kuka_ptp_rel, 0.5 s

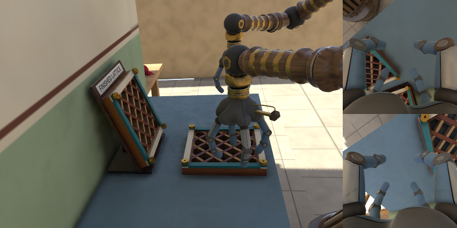R joints 62 56 -94 113 57 -99 31, 589 -258 179, 0 0 -100, 95 31 0, 99, tips 0 -60 179, 59 0 179, 0 59 179, -59 0 179. L joints 60 74 -106 111 70 -82 -23, 597 283 179, 0 0 -100, -21 98 0, 99, tips 0 60 179, 59 0 178, 0 -59 179, -59 0 179. Torso joints 510. Base. Camera 636 1146 713, 16 -89 -42, -99 -13 -9

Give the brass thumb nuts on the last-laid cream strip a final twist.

END
